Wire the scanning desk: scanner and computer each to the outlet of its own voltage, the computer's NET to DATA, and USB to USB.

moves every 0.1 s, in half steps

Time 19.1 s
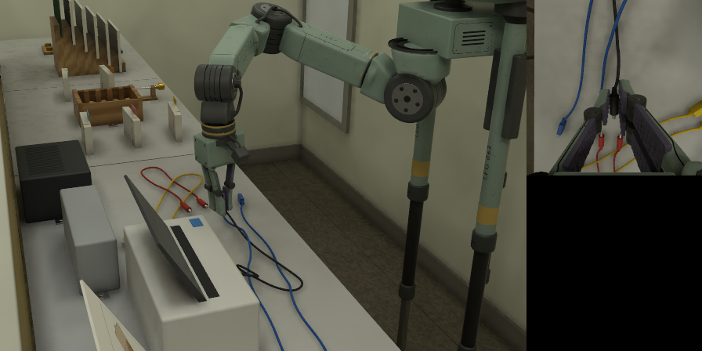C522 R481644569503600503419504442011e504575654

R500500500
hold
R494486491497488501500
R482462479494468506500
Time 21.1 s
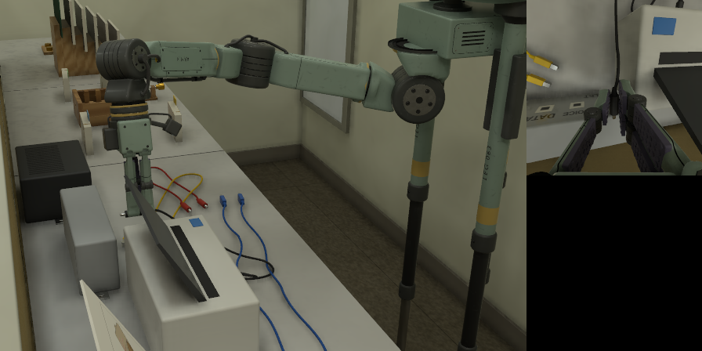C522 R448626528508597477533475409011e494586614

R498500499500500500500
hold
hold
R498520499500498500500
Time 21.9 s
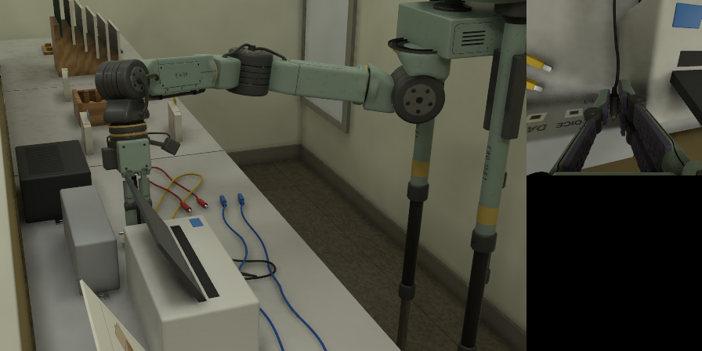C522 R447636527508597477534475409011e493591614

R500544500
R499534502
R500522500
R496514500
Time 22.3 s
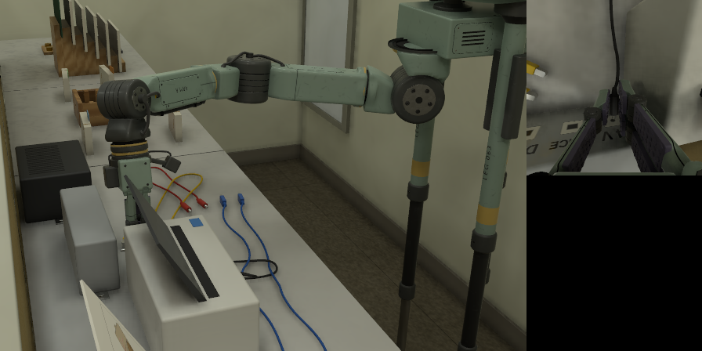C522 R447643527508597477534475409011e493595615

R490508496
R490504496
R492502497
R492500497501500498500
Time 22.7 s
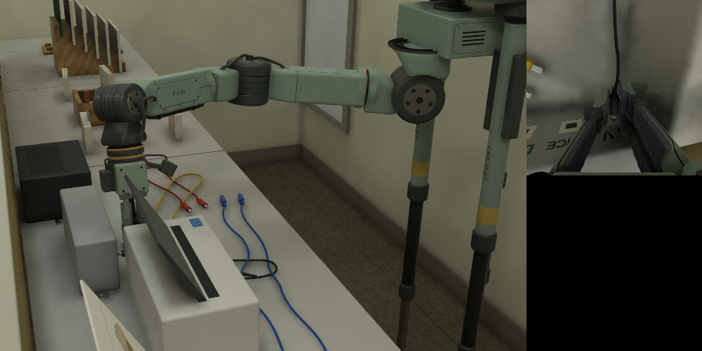C522 R445645527508597477534475409011e493595613

R489498495
R487498494
R486498496
R487500494497500505500
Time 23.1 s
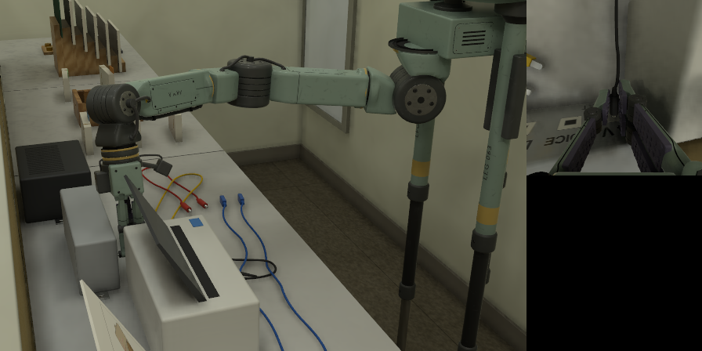C522 R444645526511597478534476409011e493595610

R487502494496500510500
R487502494495500511500
R486502496495502508500
R490500496498502503500
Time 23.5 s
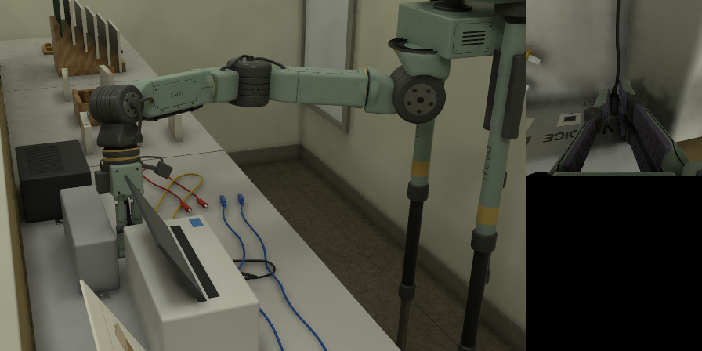C522 R443645526506597476535476410011e493595612

R490498496501500498500
hold
hold
R498498499497502501500
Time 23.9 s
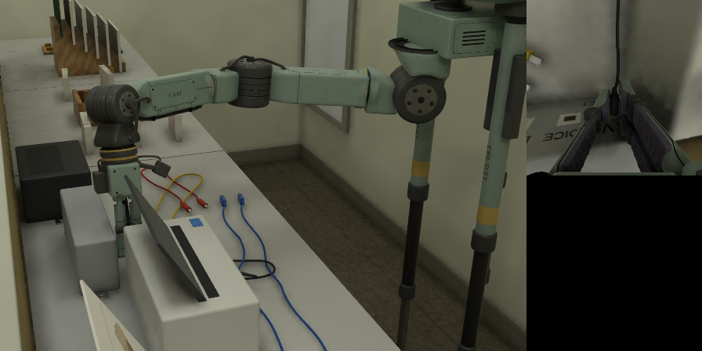C522 R443645526509597478535476409011e493595610

R503498502
hold
hold
R504498500501500498512
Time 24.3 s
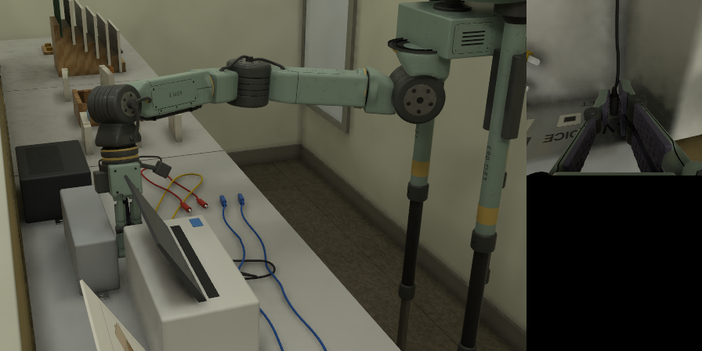C522 R443645526508597476534475409011e493595611

hold
R502498501
hold
R500498500
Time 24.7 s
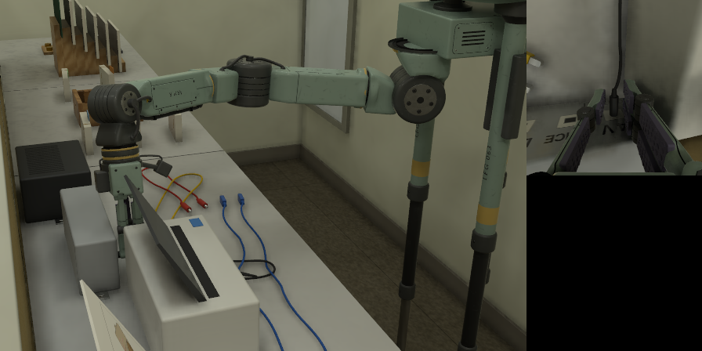C522 R443644526509597477534475409023e493595611

R500488500
R500478500
R500464500
R500456500
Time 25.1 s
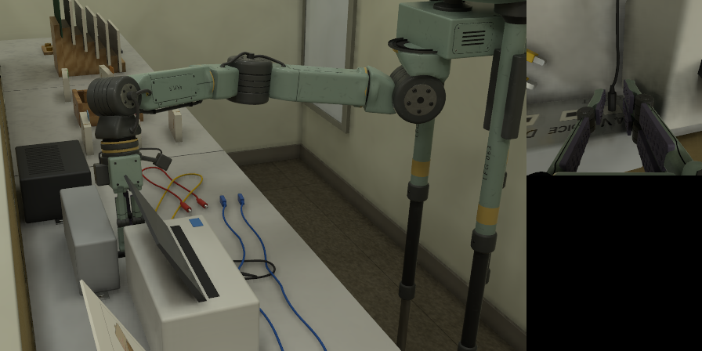C522 R443640526509597477534475409023e493593611

R500448500
R500446500
R501442498
R501442503502502501500
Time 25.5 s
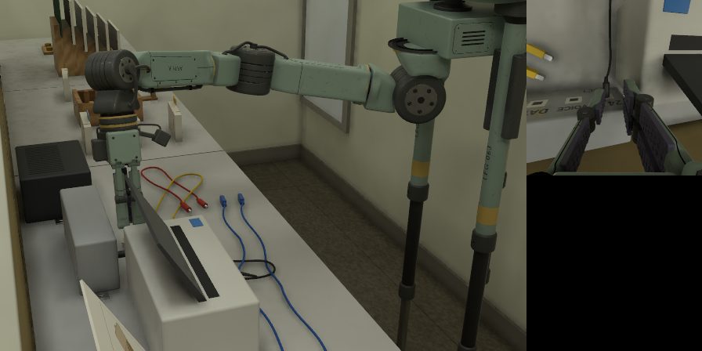C522 R443629526509597477534475409023e494587609

R502452515503514502500
R506466532504528500497
R509484549506536502500
R513498558507536500500
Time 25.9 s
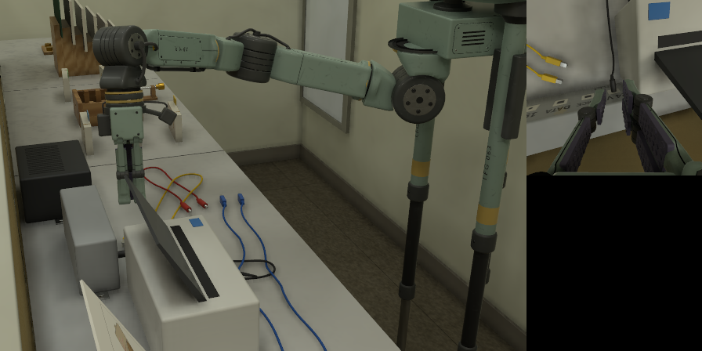C522 R444621532503598479518478404020e495582616

R515510569507538500500
R516516572506538499500
R516520575507536497500
R517522577507536497500
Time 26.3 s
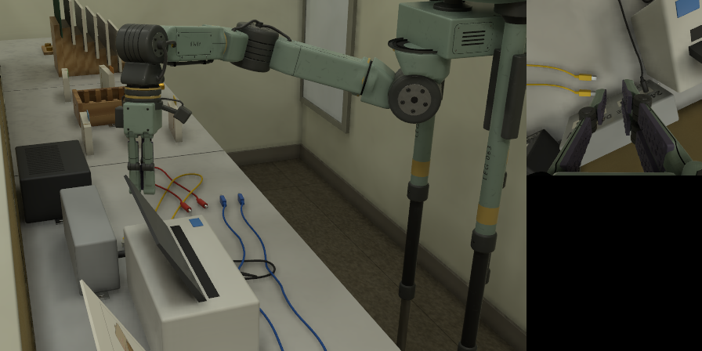C522 R448624547498599483491483402020e496581633

R519524578507536497500
R517524577507536497500
R517524577508536495500
R518524580508536495500e523490560
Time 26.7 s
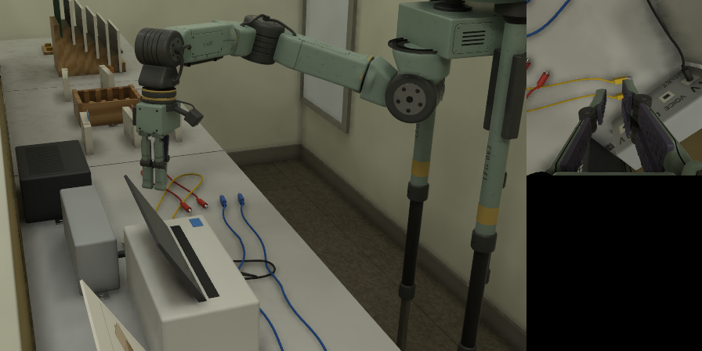C522 R452629564496599489465488407020e500580648

R518526580508536495500e526490559
R519526578507536497500
R518530576506536494500
R516530572506538494500
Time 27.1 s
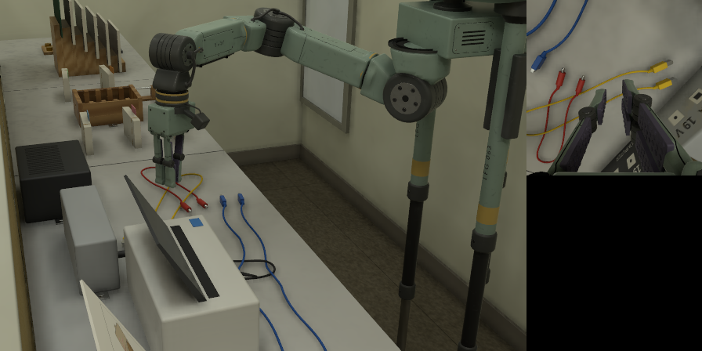C522 R456635581496600494441493420020e506579661

R516532567506536494500
R515536562506536494500
R512544552504536493500
R508546536503532495500
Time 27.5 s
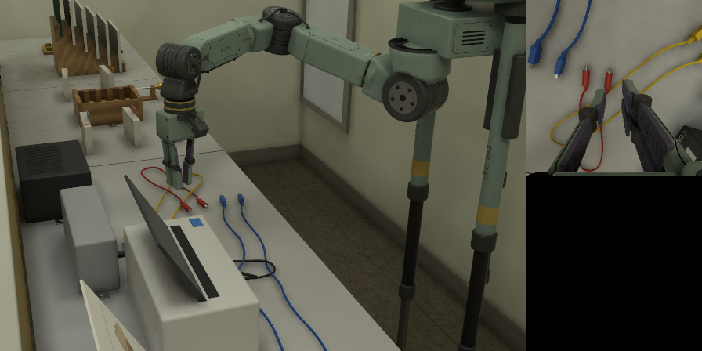C522 R459643594499600499421498439020e511580669

R504530519502520497500
R502510508
hold
hold
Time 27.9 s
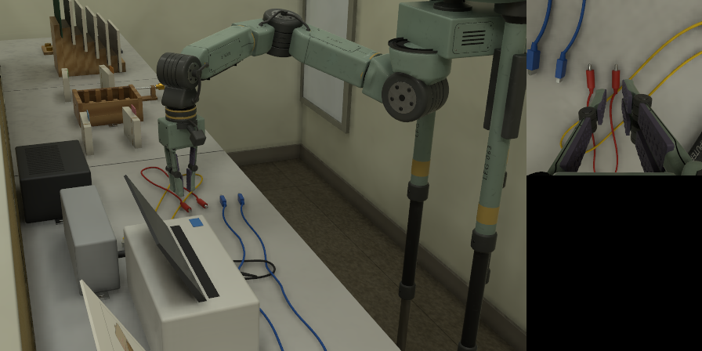C522 R459647597500600500416500446020e511581670

R499520497
R498540496500502500500
R499542497
R498528499
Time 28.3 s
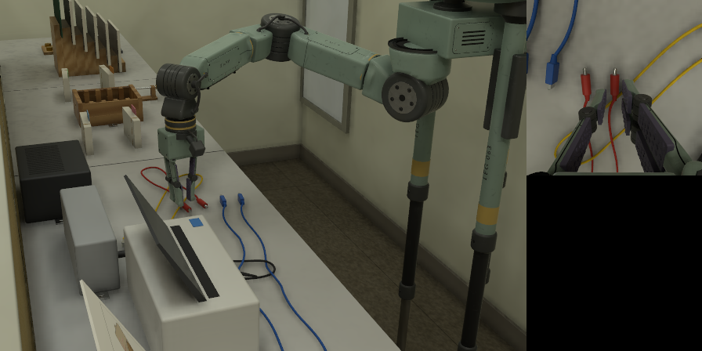C522 R459653596500600500415500447020e510584670

R500516500
R500512500
hold
hold
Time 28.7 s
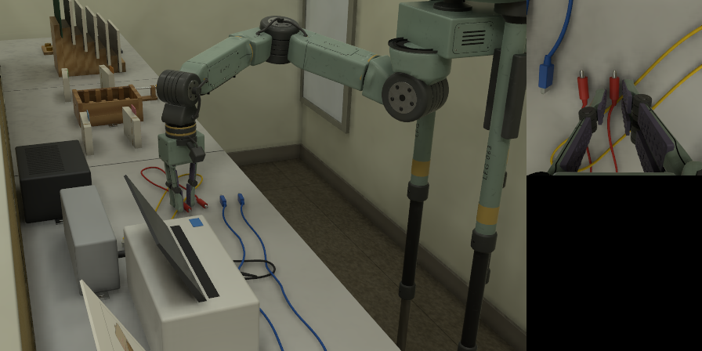C522 R459655596500600500415500447020e510585670

R499502502500500500480
hold
hold
hold
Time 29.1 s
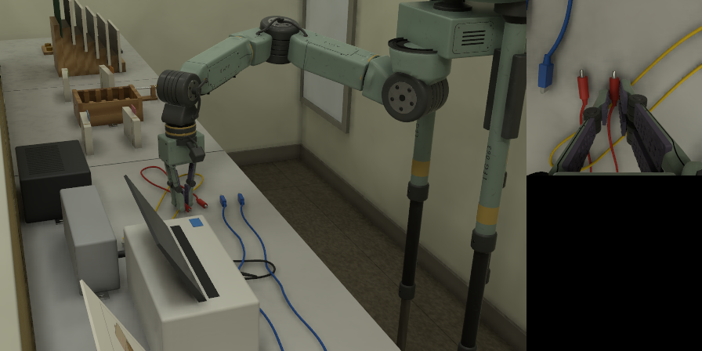C522 R459655596500600499415500447012e510586670

hold
hold
hold
hold
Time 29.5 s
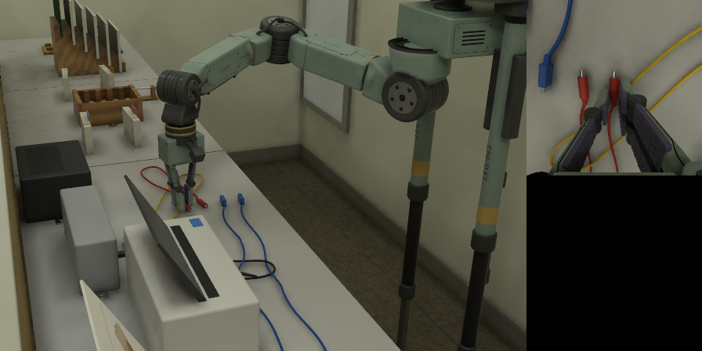C522 R459655596500600499415500447011e510586670

R500500500
R500488500
R500472500
R500450500
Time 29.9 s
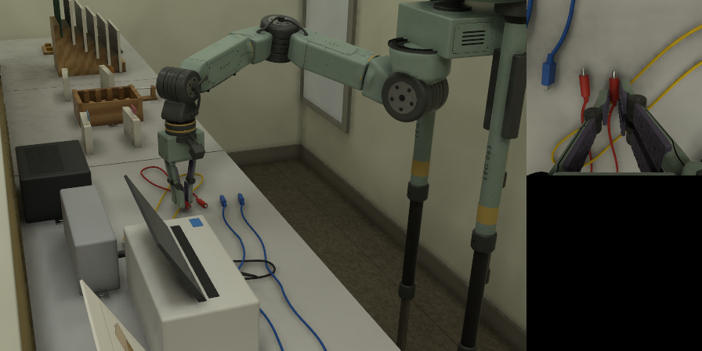C522 R459653596500600500415500447011e511584670

R500440500
R500458500
hold
R500500500
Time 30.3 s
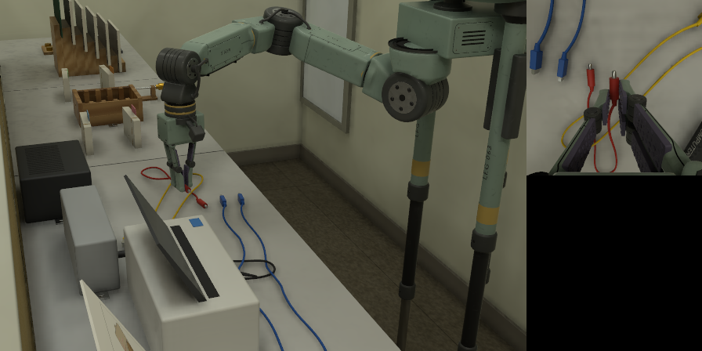C522 R459644596500600500415500447011e511580670

hold
R500498500500504500500
R496488500498520499500
R490476501495538497500
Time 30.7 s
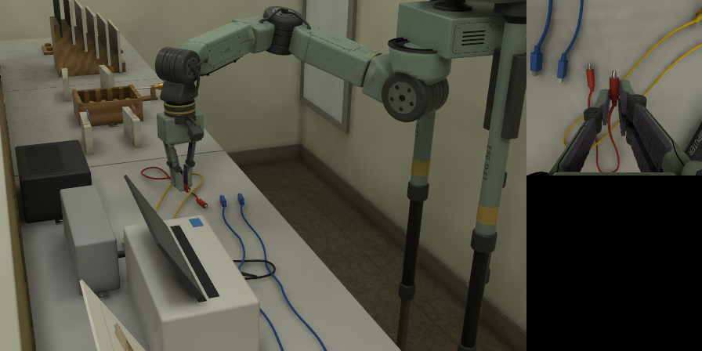C522 R459644596500600499414500449011e512580670

R486474503492546497500
R480478506492548497500
R476480508492548497500
R473484509491548499500
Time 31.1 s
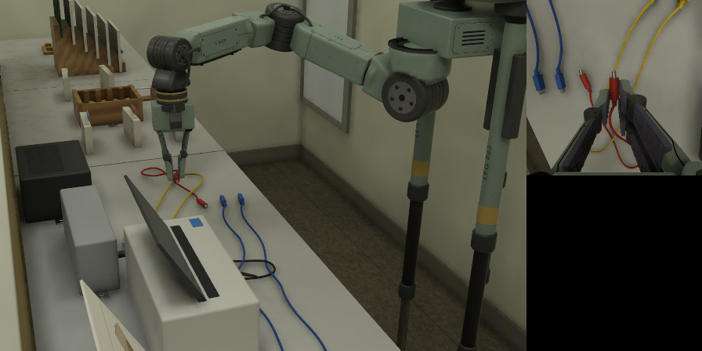C522 R455638597501600493401500486011e512578670

R471488508492548502500
R469492508492548502500
R466494509492548502500
R463496510492548502500
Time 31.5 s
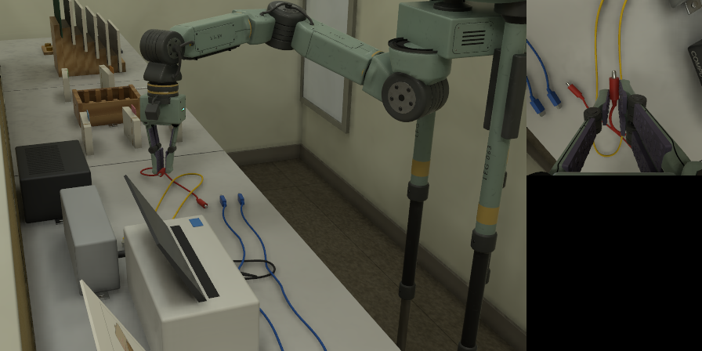C522 R449636599498599488401500517011e513577671

R466500509492546502500
R466504509492548505500
R463506510492548505500
R462508507494546506500
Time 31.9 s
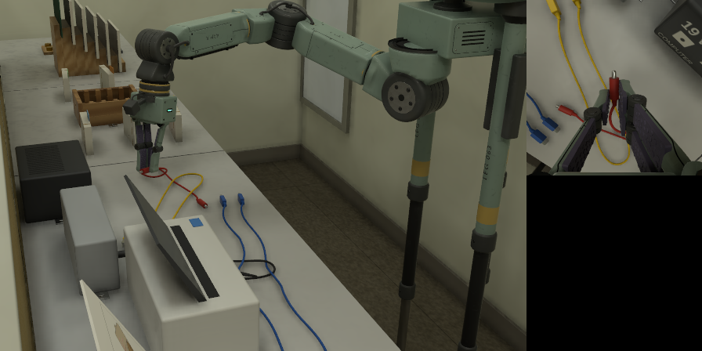C522 R441637601491598484414500551011e514577672

R462512507494548506500
R465516506493548507500
R465518506495548508500
R467520503496548507500
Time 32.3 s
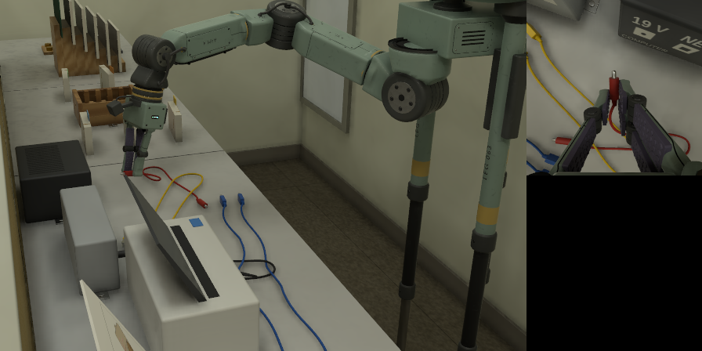C522 R432640602480597485440500580011e513577671

R467522500496548507500
R469522499497546508500
R482514498498528506500
hold
